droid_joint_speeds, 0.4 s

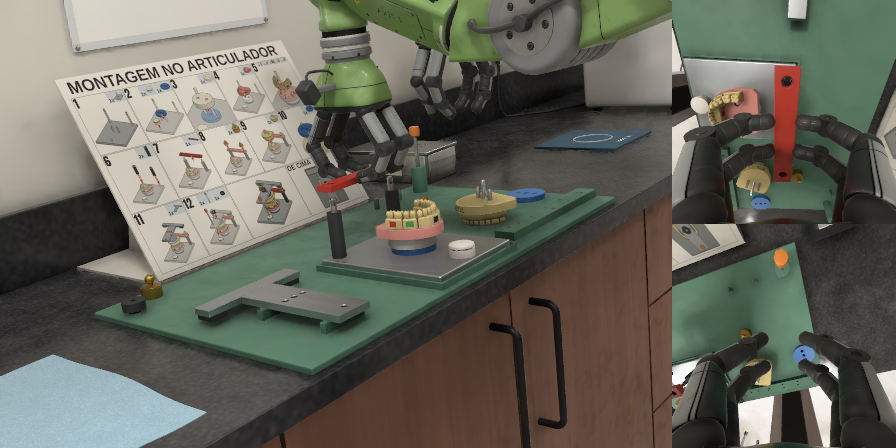R joints -9 8 70 31 126 140 -121, 574 -117 148, 0 0 -100, -24 -97 0, 33, tips 19 -24 147, 18 25 146, -18 25 146, -18 -25 146. L joints -6 -6 67 49 124 142 -47, 526 150 102, 0 0 -100, 100 5 0, 19, tips 18 18 130, 18 -16 129, -18 -17 130, -18 17 130. Torso joints 813. Base. Camera -199 929 327, 68 -68 -25, -72 -68 -13

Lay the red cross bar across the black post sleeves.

[0.00, 0.00, 0.00, 0.00, 0.00, 0.00, 0.00, 0.74, 0.000, 0.000, 0.000, 0.000, 0.000, 0.000, 0.000, 0.000, 0.000, 0.000, 0.000, 0.000, 0.00, 0.01, -0.11, 0.05, 0.08, -0.10, 0.06, 0.97, 0.000, 0.000, 0.000, 0.000, 0.000, 0.000, 0.000, 0.000, 0.000, 0.000, 0.000, 0.000, 0.000, 0.000, 0.000, 0.000]
